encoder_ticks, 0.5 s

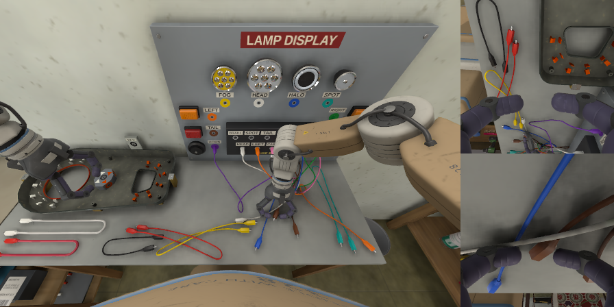R joints 83 5 -129 71 -57 28 -107, 306 -154 854, -41 2 -91, -7 -100 0, 29, tips 0 -23 130, 0 23 130. L joints 122 71 -118 119 -72 19 -33, 323 352 1070, 4 -30 -95, 99 12 0, 26, tips 0 22 130, 0 -21 130. Torso joints 605. Base. Head 0 50. Camera 93 3 1469, 63 0 -77, 0 -100 0
2991,2101,582,2855,1395,2365,826,29,0,-23,130,0,23,130,3432,2850,705,3403,1229,2268,1673,26,0,22,130,0,-21,130,605,0,0,2048,2049,2621

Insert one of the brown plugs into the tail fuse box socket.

2981,2097,585,2814,1381,2376,793,29,0,-23,130,0,22,130,3432,2848,705,3401,1229,2269,1673,26,0,22,130,0,-21,130,604,0,0,2048,2049,2621
